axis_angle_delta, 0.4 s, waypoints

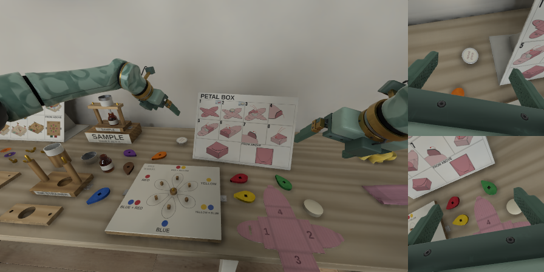R 588 -183 237, 59 18 -79, 0 -98 -22, 110. L 735 332 220, 65 -17 -74, -25 -97 0, 110. Base. Head 15 32. Camera 217 24 454, 82 23 -53, 27 -96 0

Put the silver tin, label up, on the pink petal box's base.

right position: 0.0 0.0 0.0
left position: 0.0 0.0 0.0
base: 0.9 -0.4 1.1
